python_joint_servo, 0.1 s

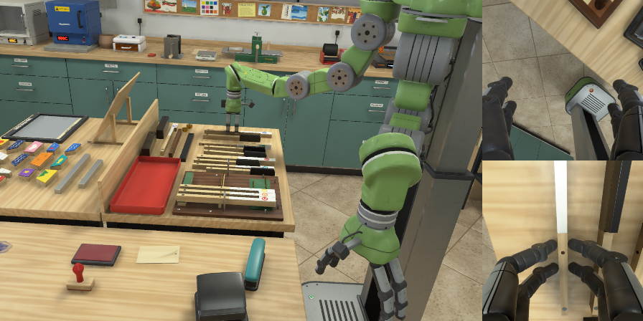R joints 34 23 32 39 142 116 17, 520 -495 24, 0 1 -100, 0 100 1, 12, tips 18 -14 145, 18 15 146, -18 15 146, -18 -14 146. L joints 65 -12 85 41 63 -152 125, 264 586 174, 0 0 -100, 60 -80 0, 126, tips 18 74 147, 18 -74 147, -18 -74 147, -18 74 147. Torso joints 746. Base. Camera 491 1112 677, -1 -90 -45, -100 -2 6
right.servo_j([0.599, 0.401, 0.558, 0.686, 2.474, 2.023, 0.295])
right.gripper.move(0.012)
right.move_thumb(0.018, -0.014, 0.145)
right.move_index(0.018, 0.015, 0.146)
right.move_middle(-0.018, 0.015, 0.146)
right.move_ring(-0.018, -0.014, 0.146)
left.servo_j([1.133, -0.211, 1.491, 0.711, 1.105, -2.649, 2.182])
left.gripper.move(0.126)
left.move_thumb(0.018, 0.074, 0.147)
left.move_index(0.018, -0.074, 0.147)
left.move_middle(-0.018, -0.074, 0.147)
left.move_ring(-0.018, 0.074, 0.147)
torso.move(0.746)
base.move(0.000, 0.000, 0.000)

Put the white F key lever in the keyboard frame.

right.servo_j([0.591, 0.385, 0.590, 0.696, 2.452, 2.062, 0.282])
right.move_thumb(0.018, -0.013, 0.146)
right.move_index(0.018, 0.014, 0.146)
right.move_ring(-0.018, -0.013, 0.146)
